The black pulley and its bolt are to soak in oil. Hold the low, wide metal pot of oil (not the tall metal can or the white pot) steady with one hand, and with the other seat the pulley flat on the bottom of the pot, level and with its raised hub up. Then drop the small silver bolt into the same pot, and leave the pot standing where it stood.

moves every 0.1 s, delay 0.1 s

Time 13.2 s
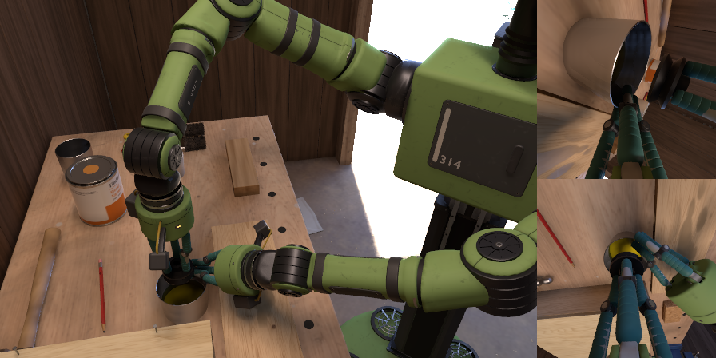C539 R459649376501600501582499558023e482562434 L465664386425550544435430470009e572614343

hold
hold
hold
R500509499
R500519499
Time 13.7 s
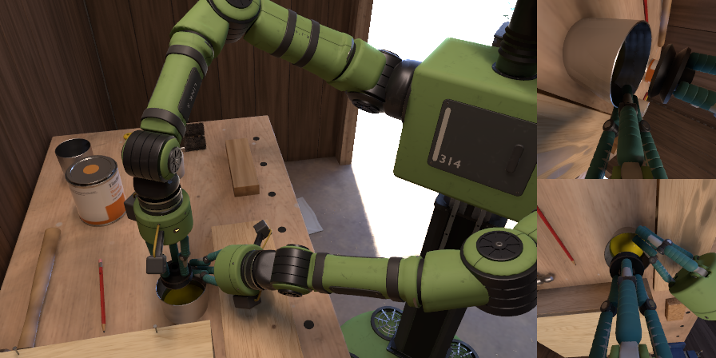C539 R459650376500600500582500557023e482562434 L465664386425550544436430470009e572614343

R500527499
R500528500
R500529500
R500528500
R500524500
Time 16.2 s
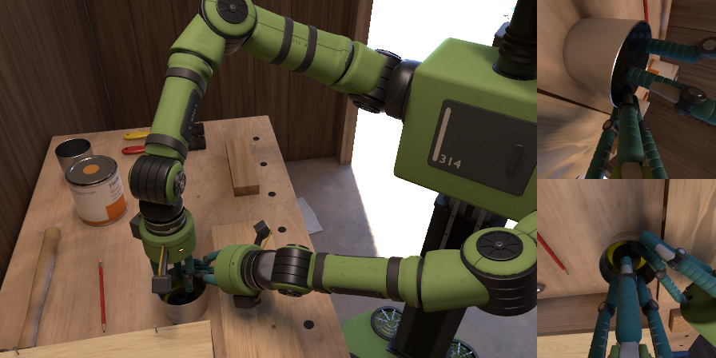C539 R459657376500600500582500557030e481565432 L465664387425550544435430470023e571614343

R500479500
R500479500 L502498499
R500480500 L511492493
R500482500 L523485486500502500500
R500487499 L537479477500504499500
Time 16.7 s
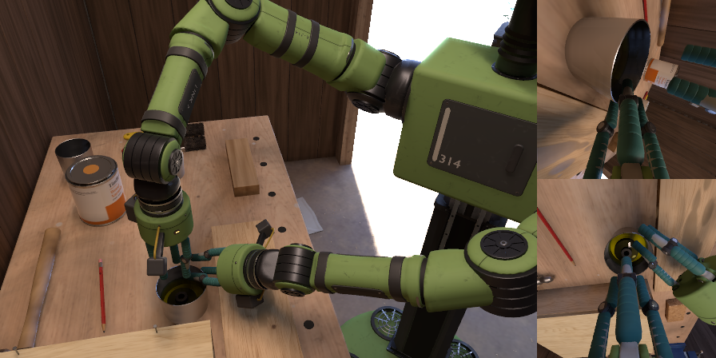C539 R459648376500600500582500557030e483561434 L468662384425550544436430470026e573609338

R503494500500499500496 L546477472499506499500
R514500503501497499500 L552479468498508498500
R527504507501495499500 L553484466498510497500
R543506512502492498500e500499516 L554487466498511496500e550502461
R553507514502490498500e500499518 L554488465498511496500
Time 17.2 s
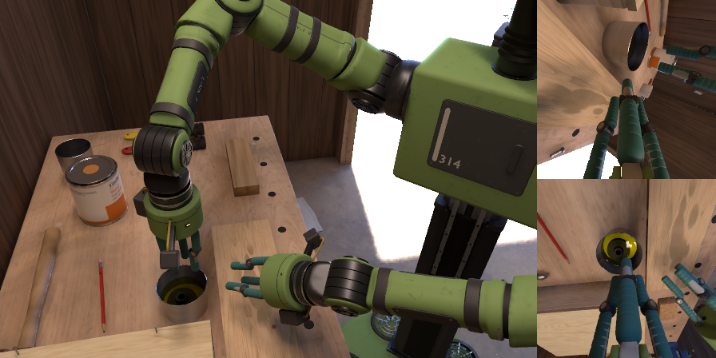C539 R467648378501600501579499562026e484559437 L491653370433554551430431480026e592602318

R559507516502489498500e501497515 L554487465497511497500
R559507516502489498500 L554487464497511497500
R560507517502489497500 L554488464497511496500
R560508517503488497500e503496500 L552489465497511496500
R559508517503488497500e500500497 L543491471498509497500
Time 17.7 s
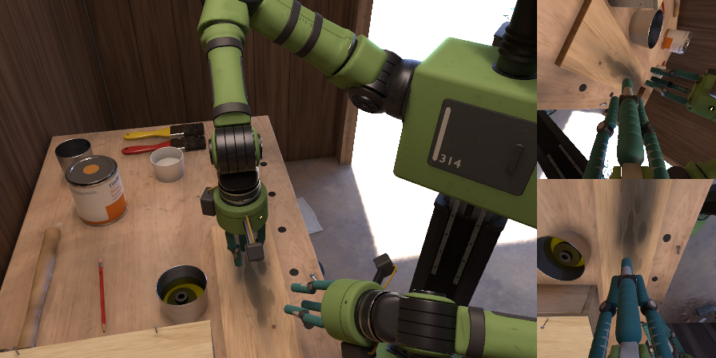C539 R494651385503600505566494575026e485557441 L515647354444560558425435495026e614602307

R558510516503489497500e496506492 L532493479499507498500
R555516515502489497500e495509484 L518496488499505498500
R549524514502488497500e493514476 L508499495
R534528510501488498500e491519477 L501500499500501499500
R519526505499491498500e492519482
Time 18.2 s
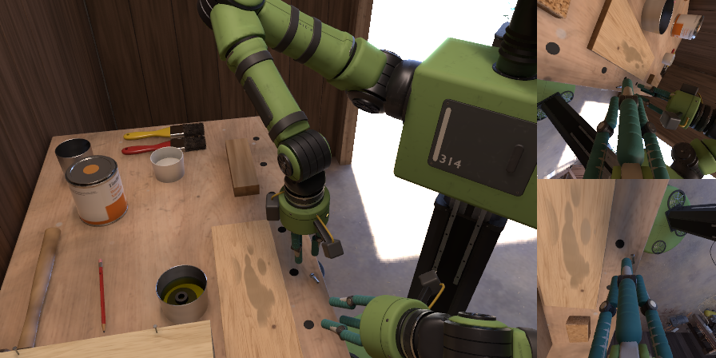C539 R518659392505599509551489585026e483561433 L524645348450562560423436501026e621601305

R507517502499495499500e494513491
hold
hold
R500500500
hold
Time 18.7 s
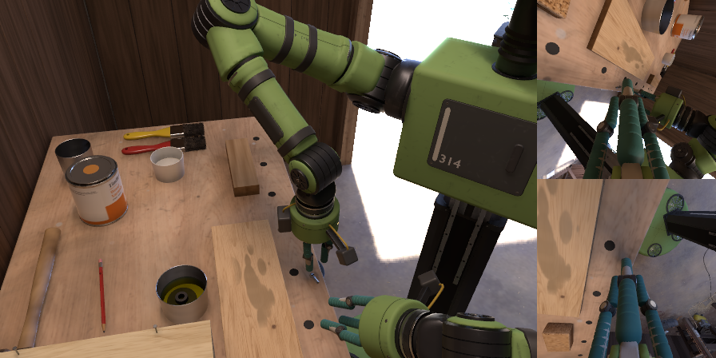C539 R520663392505599509547490588026e481564431 L524646348450562561423436501026e621601305

hold
hold
R500509499499500501500
R501518499498500501500
R502523499498500501500
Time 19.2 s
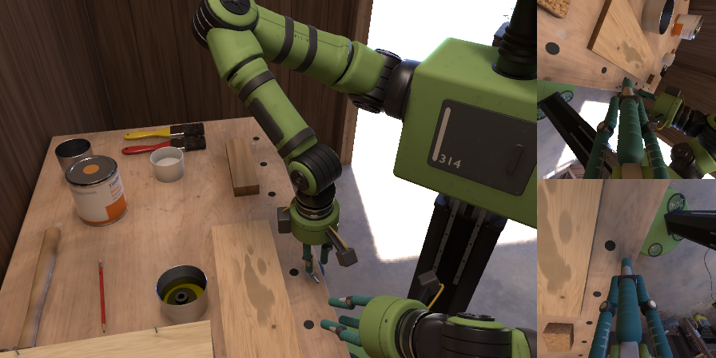C539 R520666392505600508547491588026e481566429 L524646348450562561423436501026e621601305

R502522499498500501500 L500500499
R501518499498500501500
R500515500498500501500
R500509500
hold
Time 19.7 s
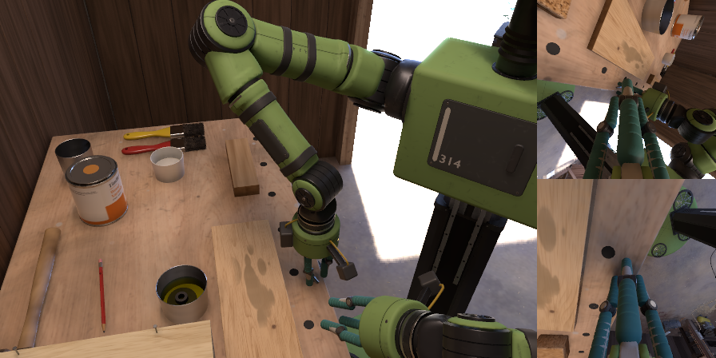C539 R520674392504600505547494588026e480570424 L524645348450562561423436501026e621601305

hold
hold
R500500500500500500474
hold
hold
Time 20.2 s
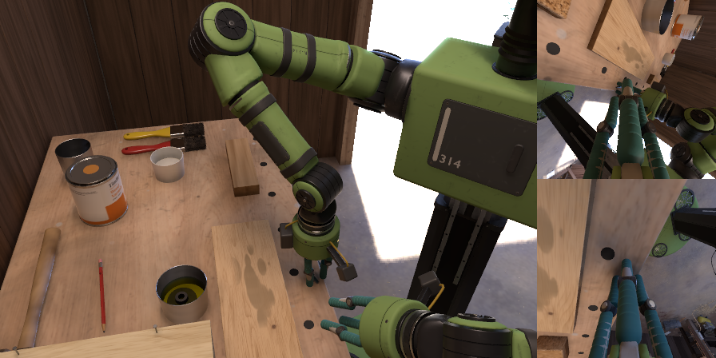C539 R520674392503600505547494588008e480570424 L524646348450562561423436501026e621601305

hold
hold
hold
hold
hold
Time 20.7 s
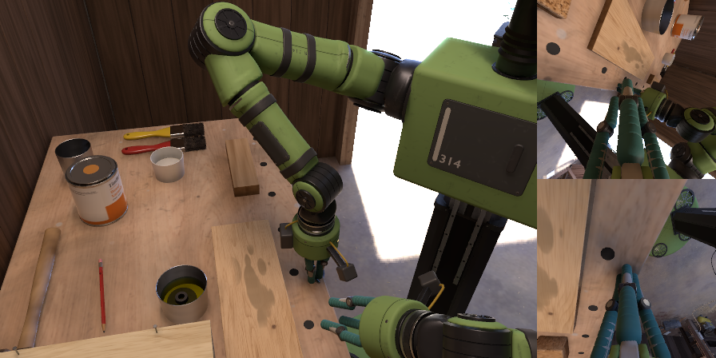C539 R520675392503600505547494588008e480570424 L524646348450562561423436501026e621601305

R500485500501500500500
R498469499502500499500
R491453497503500499500
R482449496503500498500
R465460494501500499500
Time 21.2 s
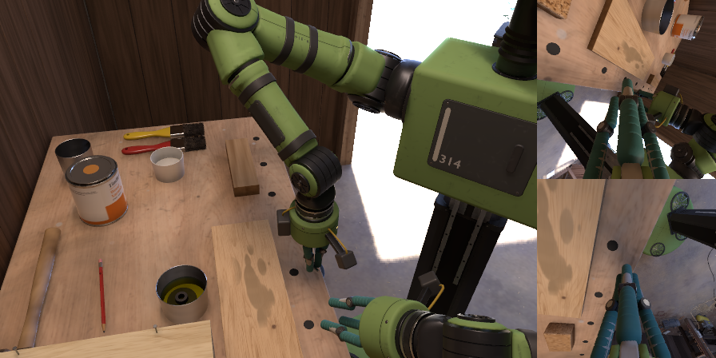C539 R517660391504600507547491588008e482562433 L524645348450562561423436501026e621602305

R449476491499500500500
R438491490498500501500
R435497489498500502500
R435500489498500503500
R435501489497500503500e494515508
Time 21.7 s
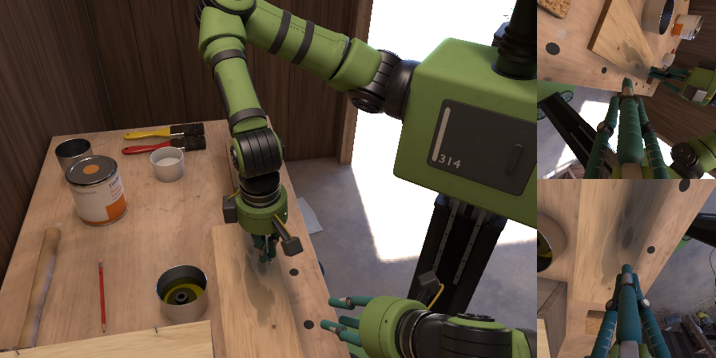C539 R491654386504600505547494588008e480566446 L523646348450562561423436501026e621602305

R435502489497500503500e494515503
R437504490497500503500
R450510492
R467515494498500502500
R484513497
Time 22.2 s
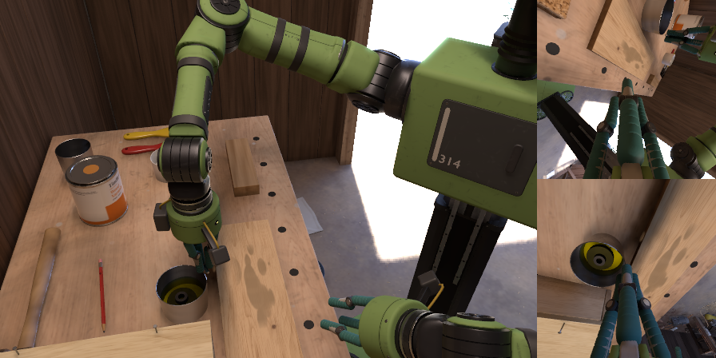C539 R467657382501600501547498588008e478572445 L523646348450562561423436501026e621602305

hold
hold
hold
hold
R500501499500500500540
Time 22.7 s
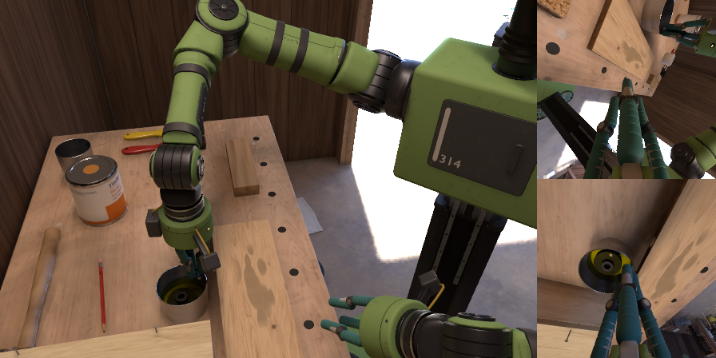C539 R465659382500600500547500588008e477573445 L524645348450562561423436501026e621602305

R500500499500500500540
R500500500500500500540
R500500500500500500540
R500500500500500500540
R500500500500500500537
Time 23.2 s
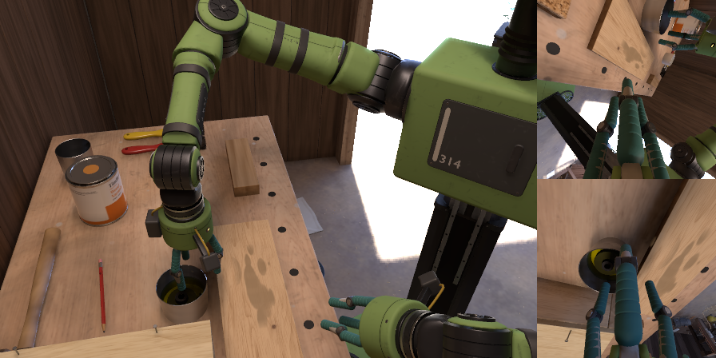C539 R465659382500600500547500588088e477573444 L524646348450562561423436501026e621602305

hold
hold
hold
hold
R494499493
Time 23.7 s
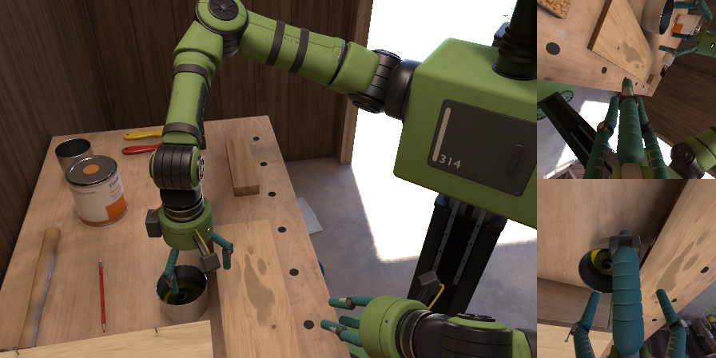C539 R465659382500600500547500588102e477573445 L524646348450562561423436501026e621602305

R488499487
R485501484
R487506487
R492515492 L500500500
R497522497
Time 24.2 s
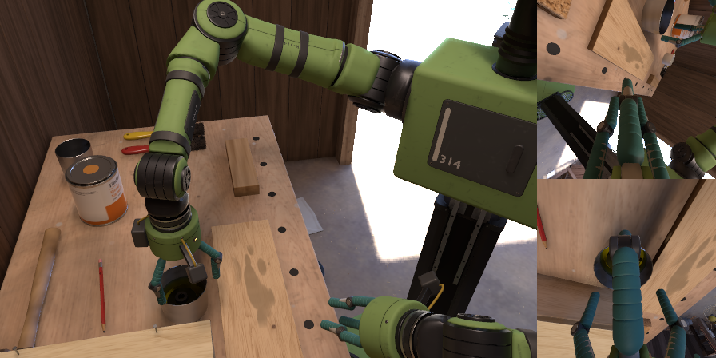C539 R460660376501600500547500588102e477574438 L524646348450562561423436501026e621602305

R499525501
R499522501
R500515500
hold
hold
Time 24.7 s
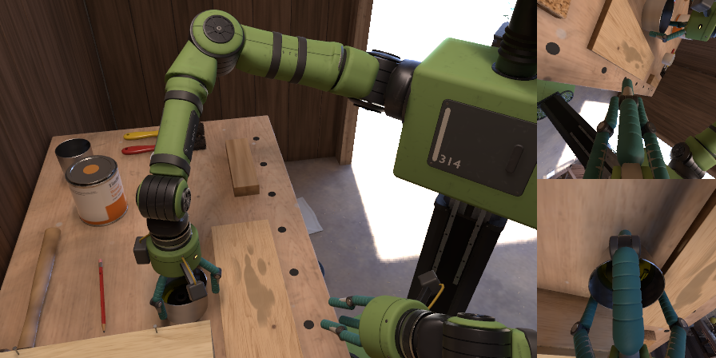C539 R460669377500600500547500588102e476577435 L524646348450562561423436501026e621601305

hold
hold
R499500500500500500474
hold
R500500500
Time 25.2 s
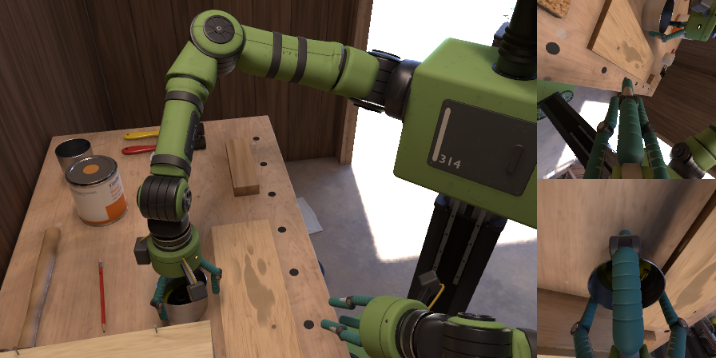C539 R460669377500600500547500588093e476577435 L524645348450562561423436501026e621602305

hold
hold
hold
hold
hold
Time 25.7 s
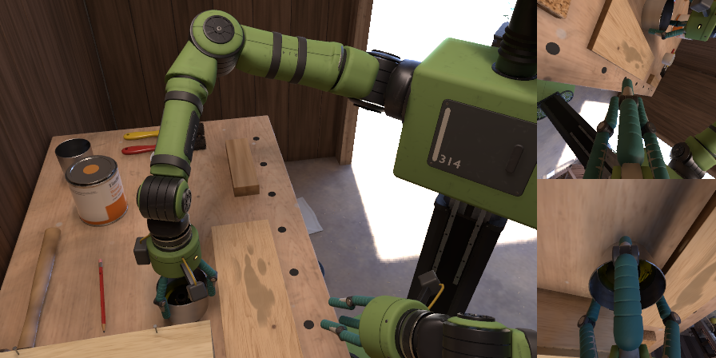C539 R460669377500600500547500588087e476577435 L524646348450562561423436501026e621602305

R498494503
R496488508
R490488516
R486492524
R482497531
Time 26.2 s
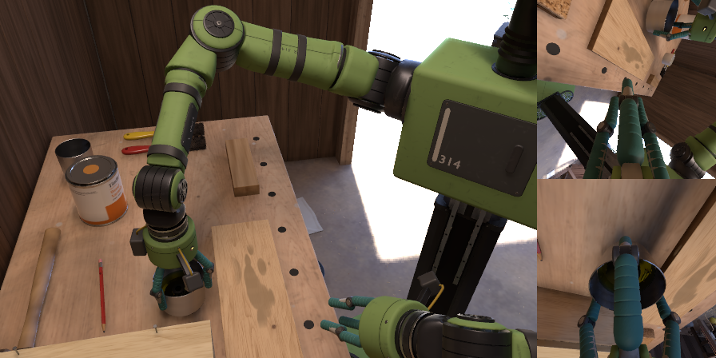C539 R457666382500600500547500588087e476576441 L524646348450562561423436501026e621602305

R480498532
R480498532
R481499532e501510529
R481499532e501513528
R482499532e502512526
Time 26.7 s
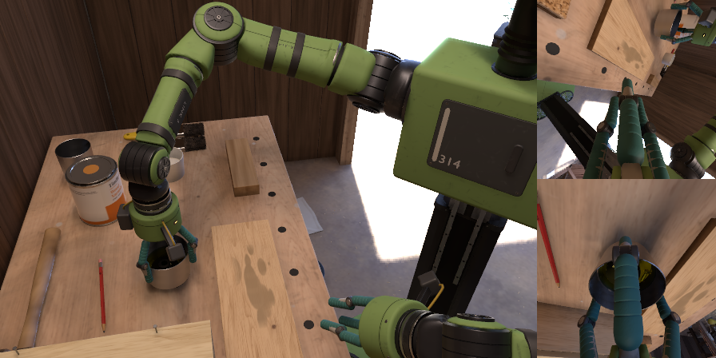C539 R448666396500600500547500588087e476580454 L524646348450562561423436501026e621602305

R482499531
R484500528
R488502521
R492505513
R496507506
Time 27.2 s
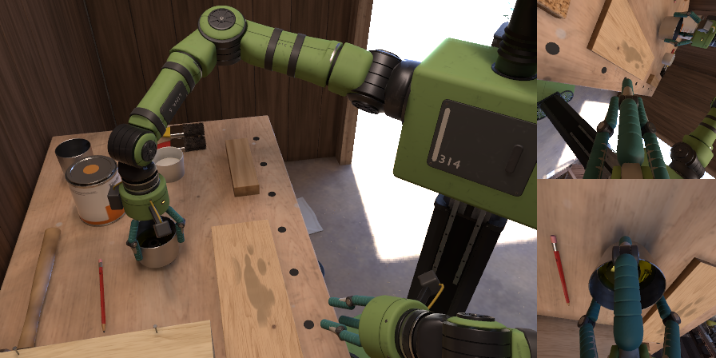C539 R441667408500600500547500588087e477584462 L524645348450562561423436501026e621602305

R498508502
hold
R500502500
hold
hold
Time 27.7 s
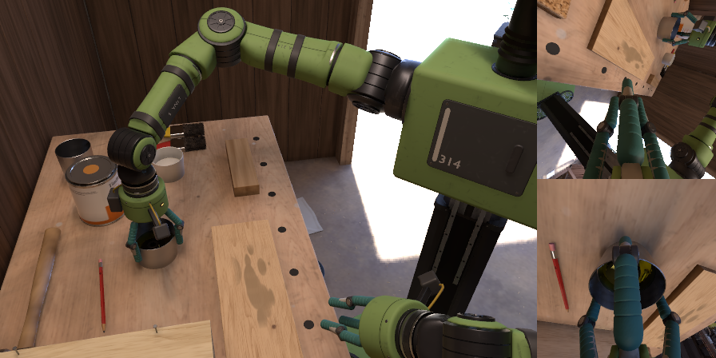C539 R441669408500600500547500588087e477585461 L524645348450562561423436501026e621602305

R500501500500500500515
hold
hold
hold
R501498500
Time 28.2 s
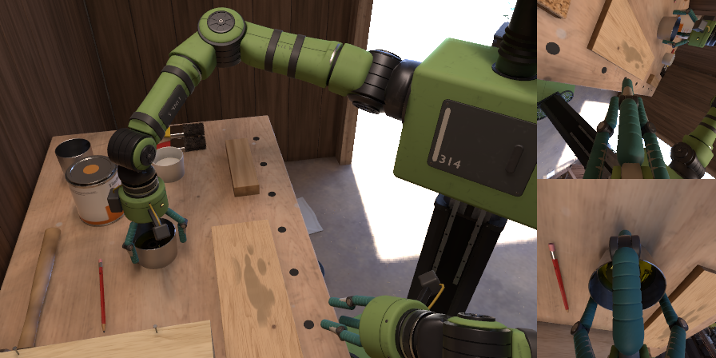C539 R441669408500600500547500588102e477585461 L524646348450562561423436501026e621602305

R501488500
R500474500
R500459500
R500450500
R500446500
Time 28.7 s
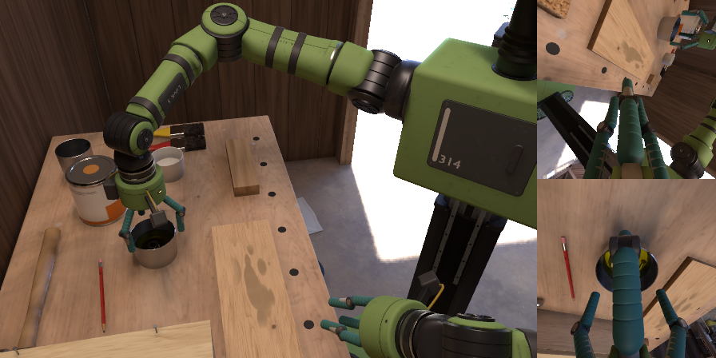C539 R441656408500600500547500588102e479582465 L524646348450562561423436501026e621602305

R500447500
R500456500e504491504
R500468500
R500483501
hold
